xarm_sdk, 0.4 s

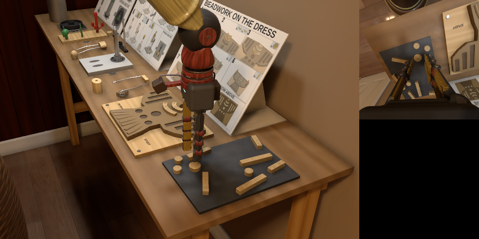R 536 -236 67, 0 1 -100, 58 81 1, 34. Camera -22 -696 579, 63 58 -52, 67 -74 0
arm.set_servo_cartesian([536.1, -235.7, 66.9, 179.3, -0.4, 144.4])
arm.set_gripper_position(221)

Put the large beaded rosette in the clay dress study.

arm.set_servo_cartesian([533.3, -241.1, 54.2, 180.0, -0.4, 144.3])
